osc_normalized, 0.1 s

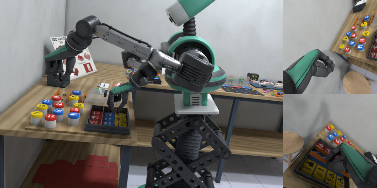R 328 199 878, 6 2 -100, 99 14 7, 0, tips 15 39 124, 24 52 125, 6 53 125, -10 43 56, -22 42 51. L 477 458 1046, 1 0 -100, -90 43 -1, 0, tips 16 -42 124, 24 -51 125, 7 -51 125, -10 -41 60, -22 -40 54. Camera 169 1317 1298, 5 -96 -28, -99 -9 13

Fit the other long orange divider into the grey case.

[0.001, 0.001, -0.003, -0.003, -0.019, 0.000, 1.00, 0.000, 0.000, 0.000, 0.000, 0.000, 0.000, 0.000, 0.000, 0.000, 0.000, 0.000, 0.000, 0.000, 0.000, 0.000, 0.000, 0.000, 0.000, 0.000, 0.000, 0.000, 1.00, 0.000, 0.000, 0.000, 0.000, 0.000, 0.000, 0.000, 0.000, 0.000, 0.000, 0.000, 0.000, 0.000, 0.000, 0.000]
